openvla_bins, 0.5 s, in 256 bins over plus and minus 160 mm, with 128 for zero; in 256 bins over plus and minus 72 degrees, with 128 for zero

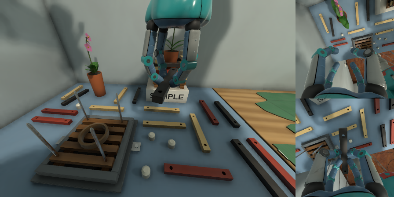R 39 -39 182, -1 83 55, 35 52 -78, 21, tips 0 -19 122, 15 0 122, 0 16 123, -17 0 123. L -250 -234 208, 0 84 55, 91 -23 36, 43, tips 0 28 123, 28 0 123, 0 -28 123, -28 0 123. Base. Head -25 33. Camera 244, 0 -84 -54

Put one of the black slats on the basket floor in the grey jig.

49 148 114 128 104 112 13 128 128 128 128 128 128 128 128 128 128 128 128 128 128 128 128 128 128 89 128 128 128 128 128 128 128 128 128 128 128 128 128 128 128 128 128
